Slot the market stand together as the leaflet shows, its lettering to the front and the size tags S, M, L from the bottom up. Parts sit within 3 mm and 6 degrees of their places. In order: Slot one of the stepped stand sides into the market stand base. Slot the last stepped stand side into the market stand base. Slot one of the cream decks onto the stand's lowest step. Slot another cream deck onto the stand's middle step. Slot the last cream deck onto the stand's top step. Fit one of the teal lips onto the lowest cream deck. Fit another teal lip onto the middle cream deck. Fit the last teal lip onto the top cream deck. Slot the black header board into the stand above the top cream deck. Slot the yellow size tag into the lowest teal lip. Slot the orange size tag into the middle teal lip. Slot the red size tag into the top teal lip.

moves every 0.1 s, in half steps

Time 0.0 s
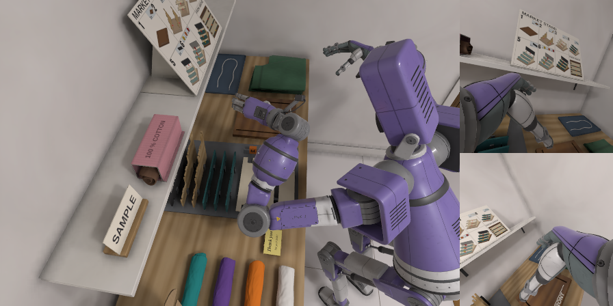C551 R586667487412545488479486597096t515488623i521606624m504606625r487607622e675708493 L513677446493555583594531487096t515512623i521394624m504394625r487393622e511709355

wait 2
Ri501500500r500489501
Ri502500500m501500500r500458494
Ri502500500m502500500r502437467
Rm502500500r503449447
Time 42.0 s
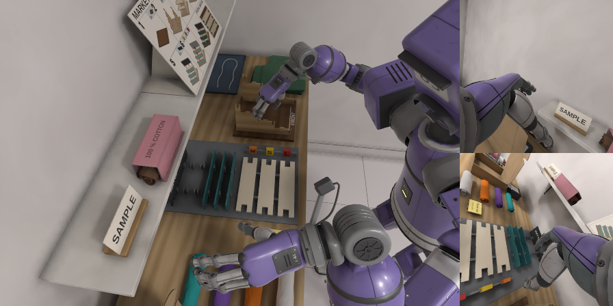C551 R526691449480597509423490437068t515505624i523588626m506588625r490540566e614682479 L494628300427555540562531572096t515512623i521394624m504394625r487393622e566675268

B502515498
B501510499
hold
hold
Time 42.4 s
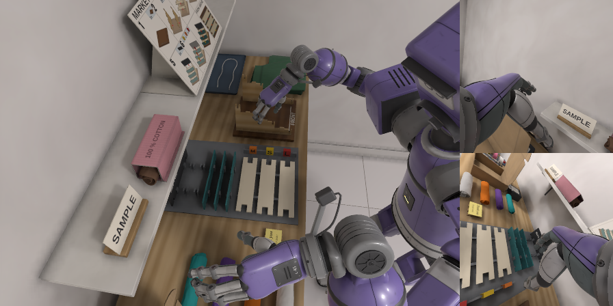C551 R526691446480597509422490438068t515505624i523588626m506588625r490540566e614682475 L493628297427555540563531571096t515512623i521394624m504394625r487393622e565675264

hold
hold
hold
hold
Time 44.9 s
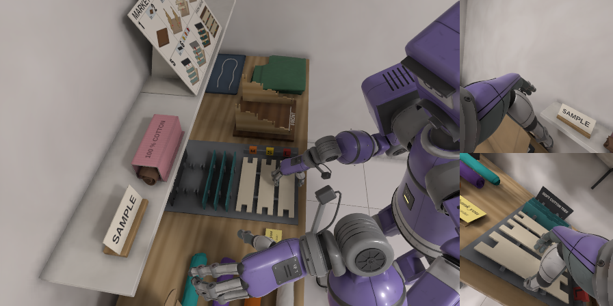C551 R545744408498600500401498514068t515505624i523588626m506588625r490540566e638713431 L493628298427555540563531571096t515512623i521394624m504394625r487393622e565675264

hold
hold
R502518503
R505534504
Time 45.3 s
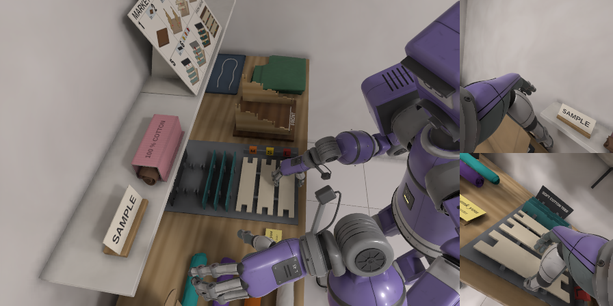C551 R545746409498600500401498514068t515505624i523588626m506588625r490540566e639713431 L493628297427555540563531571096t515512623i521394624m504394625r487393622e565675264

R507532503
R503518501
R500512500
R500510500
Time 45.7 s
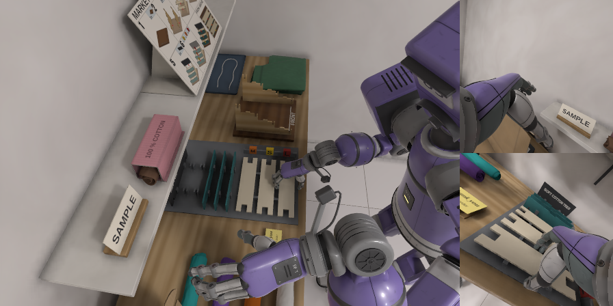C551 R545750409498600500401498514068t515505624i523588626m506588625r490540566e641712430 L493628297427555540563531571096t515512623i521394624m504394625r487393622e565675264

R500506500
R500504500
hold
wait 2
R498500501t500506500i500496500m500495500
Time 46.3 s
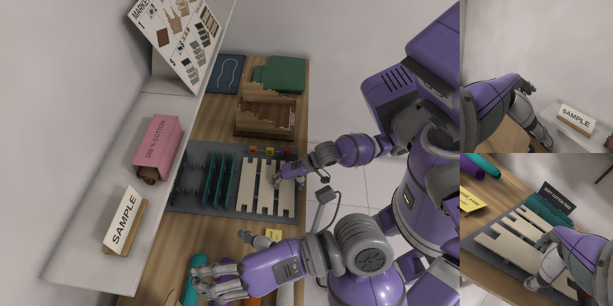C551 R546751409498600500401498514068t515505624i523588626m506588625r490540566e641712430 L493628298427555540563531571096t515512623i521394624m504394625r487393622e565675264

R496500501
R496502501t500506500i500496500m500495500
R496502501t500505500i500496500m500495500
Rt500504500i500496500m500495500
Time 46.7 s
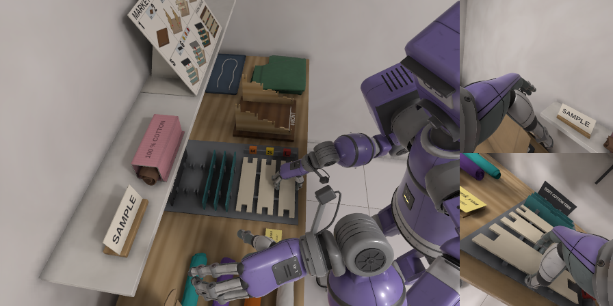C551 R545751409498600500401498514057t515511624i523583626m506583626r490540566e641713430 L493628298427555540563531571096t515512623i521394624m504394625r487393622e565675264

Rt500499500i500495500m500499500
Rt500501500i501500500m500499500
Rt500508500i500498500m500496499r500500499
Rt501516499i500496500m500493499r500500497
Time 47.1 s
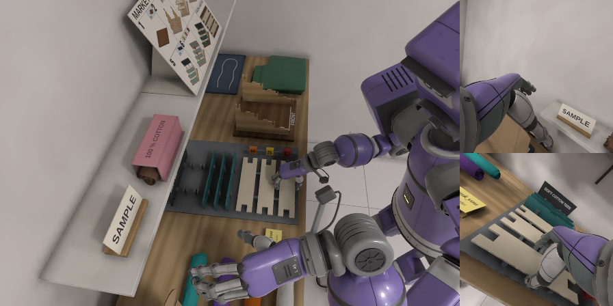C551 R545751409498600500401498514056t515511624i524582626m506581626r490540566e640713430 L493628298427555540563531571096t515512623i521394624m504394625r487393622e565675264

R500498500t501519498i499492499m500491498
R497484502r500500497
R489468509t501518498i499490499m500489498r500500497
R470452527i499491499
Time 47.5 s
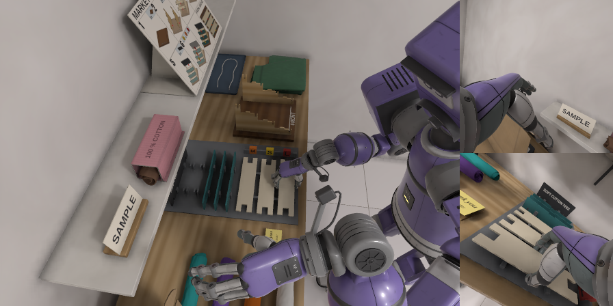C551 R544748410498600500401498514053t515513625i524581625m506581625r490540562e639713431 L493628297427555540563531571096t515512623i521394624m504394625r487393622e565675264

R456446546t501518497r500500497
R456442569502502499500
R469444585m500491498r500501497
R489448598
